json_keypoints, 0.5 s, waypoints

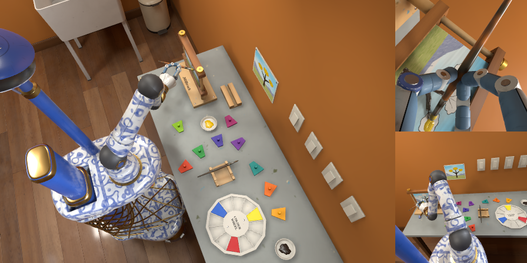R 470 418 987, 71 70 -11, 0 15 99, 4, tips 0 -14 145, 5 6 142, -5 6 142. Base. Camera 310 -584 2285, 9 42 -90, 93 -36 -8
{"arm": {"points": [384.9, 334.9, 999.4, 470.2, 416.5, 974.8, 470.2, 420.1, 998.7], "thumb": [0.0, -13.6, 145.2], "index": [5.3, 6.4, 142.5], "middle": [-5.3, 6.4, 142.5]}, "base": [0.0, 0.0, 0.000]}

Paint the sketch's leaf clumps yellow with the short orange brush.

{"arm": {"points": [385.3, 333.5, 1010.7, 470.2, 415.5, 985.3, 470.5, 419.0, 1011.0], "thumb": [0.0, 5.6, 133.9], "index": [-11.3, -6.5, 127.9], "middle": [11.4, -6.8, 128.7]}, "base": [0.0, 0.1, 0.000]}
